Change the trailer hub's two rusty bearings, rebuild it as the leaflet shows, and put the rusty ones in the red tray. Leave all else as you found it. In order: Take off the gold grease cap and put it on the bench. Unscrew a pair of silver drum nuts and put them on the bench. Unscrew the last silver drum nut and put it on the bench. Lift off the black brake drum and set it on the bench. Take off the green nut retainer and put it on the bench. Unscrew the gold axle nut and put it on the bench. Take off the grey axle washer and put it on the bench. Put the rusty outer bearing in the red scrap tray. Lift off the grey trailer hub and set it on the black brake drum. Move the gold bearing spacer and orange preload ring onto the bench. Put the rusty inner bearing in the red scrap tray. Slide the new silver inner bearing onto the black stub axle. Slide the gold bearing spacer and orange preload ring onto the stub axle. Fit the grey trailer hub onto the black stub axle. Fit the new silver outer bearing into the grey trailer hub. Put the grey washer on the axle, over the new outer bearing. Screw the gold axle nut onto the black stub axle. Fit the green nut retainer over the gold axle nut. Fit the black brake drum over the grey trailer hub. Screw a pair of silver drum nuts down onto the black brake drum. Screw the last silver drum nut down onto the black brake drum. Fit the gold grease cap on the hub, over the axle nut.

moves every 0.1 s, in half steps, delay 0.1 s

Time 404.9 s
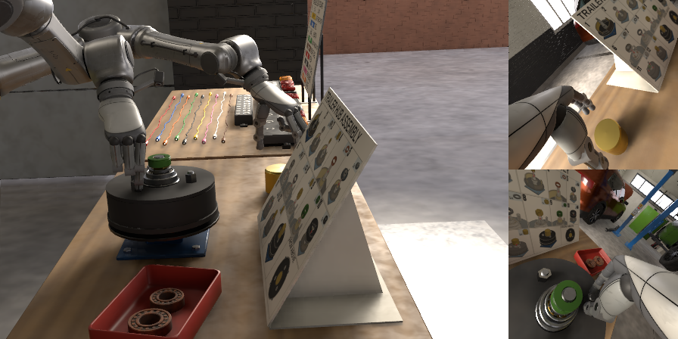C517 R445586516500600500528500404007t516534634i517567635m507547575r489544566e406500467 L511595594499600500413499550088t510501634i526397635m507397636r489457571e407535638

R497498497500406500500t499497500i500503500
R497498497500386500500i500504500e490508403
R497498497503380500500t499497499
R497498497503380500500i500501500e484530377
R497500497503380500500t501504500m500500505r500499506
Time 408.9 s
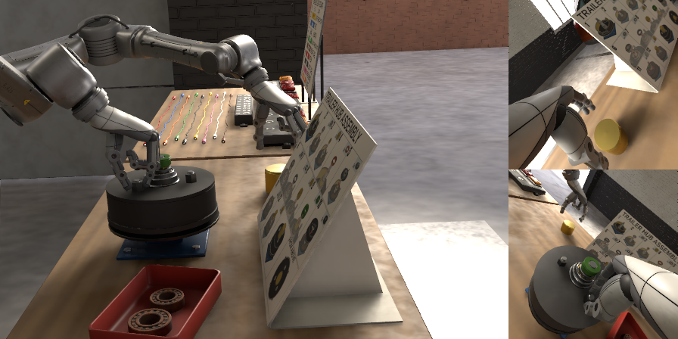C517 R445586516499600500598501518005t516535634i518566635m507547578r489543569e398508426 L511595594499600500413499550088t510501634i526397635m507397636r489457571e407535638

R499498501499618499500t501517495m500500497r500500497
R497498500499620499500t501518494i502483494m500500497r500500497e523466630
R497498500497620500500t502518494m500500497r500501497
R497498500497620500500t502518494m500500497r500501497
R497498500497612500500t501514496i502488496r500500498
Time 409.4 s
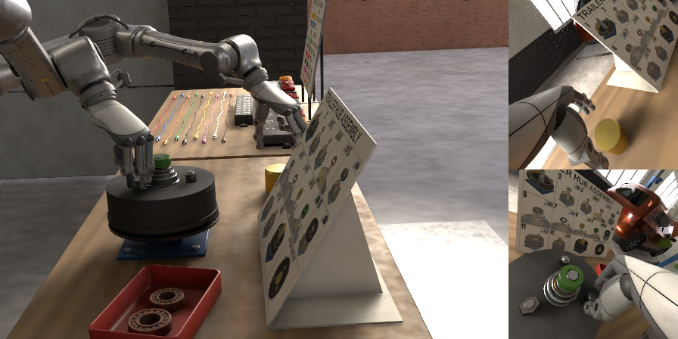C517 R445586516500600502566502425005t516535634i517565635m507547573r489544564e404500454 L511595594499600500413499550088t510501634i526397635m507397636r489457571e407535638

R497498500497574500500t500505499i500496499m500500501r500499501
R497496500497532500500t500499500i500500499r500499502
Ri500500499
R497498500500494500500t500499500i500500499
R499498499500454500500t500499500i500501500e495498476
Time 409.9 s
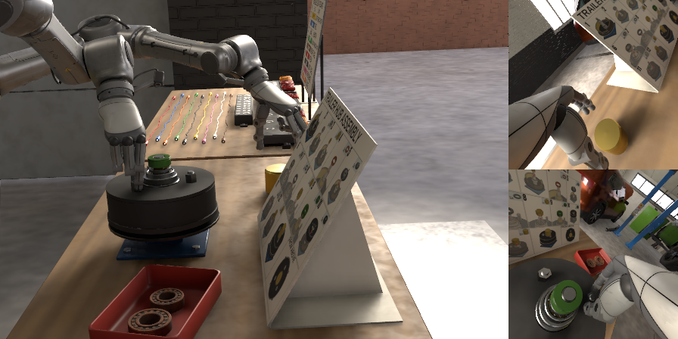C517 R445586516500600500528500404007t516533634i517567635m507547574r489543565e406500466 L511595594499600500413499550088t510501634i526397635m507397636r489457571e407535638

R499498499500412500500t500497500i500502500
R497498497500388500500t499496500i500503500
R497498497501382499500e490518391
R497500497501380499500m500500501r500500501
R496500499503380500500t500502500m500500507r500500506
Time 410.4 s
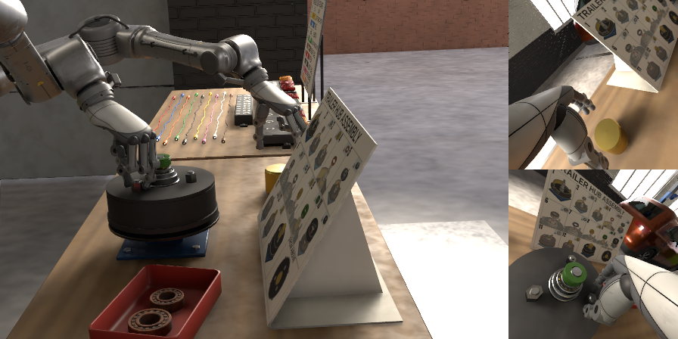C517 R445586517500600499589500455013t515530634i517571635m507547574r489543565e404501450 L511595594499600500413499550088t510501634i526397635m507397636r489457571e407535638

R497500497503382500500t501505500i500498500r500500506e474546376
R498498496503388500500m500500505
R498496496503426500500t501504500
R498496496504468498500t500499500i500497501
hold
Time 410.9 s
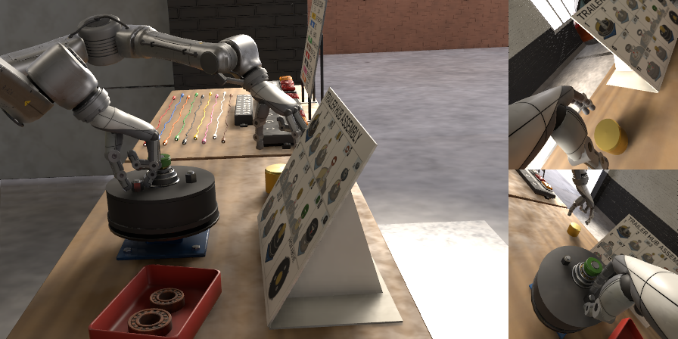C517 R445586516500600499593501537008t516533634i517570635m507547580r489543571e398509425 L511595594499600500413499550088t510501634i526397635m507397636r489457571e407535638

R497500500503506500500i500496500
R497500500501546501500t500504499e515488539
R497500500500588500500t501512497i501490497m500500498r500500498
R499498501499614499500t502518495i503483494m500500496r500500497e531460612
R499498501497620500500t502519494i503482493r500500497
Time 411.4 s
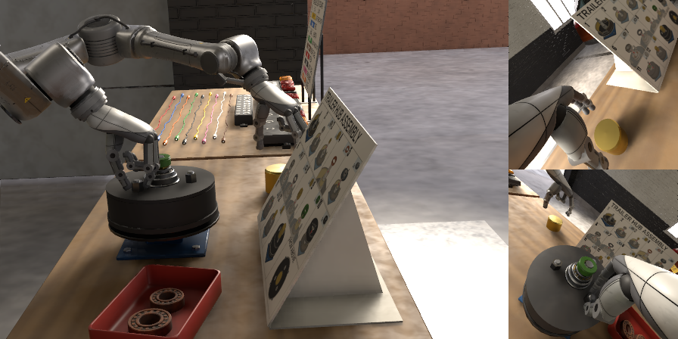C517 R445586516499600501600501499006t516534634i517567635m507547579r489543570e400507430 L511595594499600500413499550088t510501634i526397635m507397636r489457571e407535638

R497498500497620500500t502518495m500500497r500500497e523466630
R497498500497618500500t501518494i502484494m500500497r500500497
R497496500497620500500t501518494m500500497r500500497
R497496500497612500500t501514496i502488496
R497498500497574500500t500504499i501496499m500500501r500500501
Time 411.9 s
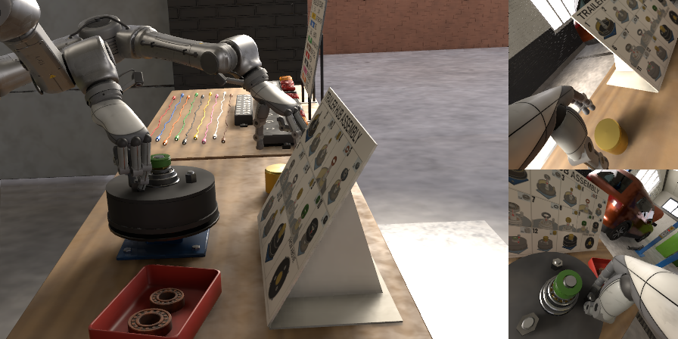C517 R445586516500600502549501413005t516535634i517566635m507547574r489543565e405500458 L511595594499600500413499550088t510501634i526397635m507397636r489457571e407535638

R497498500497532500500t500499500i501500500m500500502r500500502
hold
R499498499500494500500t500499500i500500499
R499498499500456500500t500499500e495496476
R499498499500412500500t499497500i499502500
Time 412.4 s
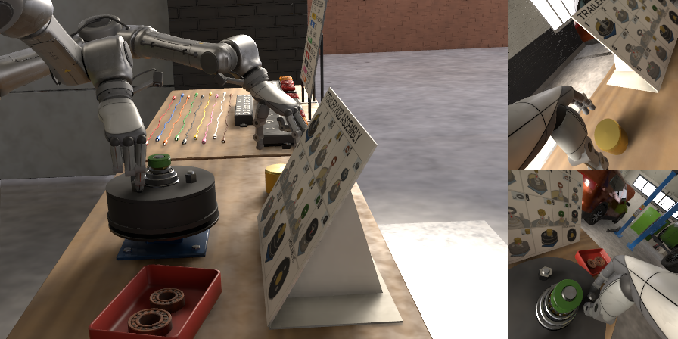C517 R445586517500600501532501405008t516533634i517568635m507547576r489543567e406501466 L511595594499600500413499550088t510501634i526397635m507397636r489457571e407535638

R497498497500388500500t499496500i499503500
R496498496501380499500e489518390
R497498497501380499500i500501500m500500501r500500501
R497498497503380500500t500502500m499500504r500500504
R497500497503382500500t501505500i500498500r500500504e474546376
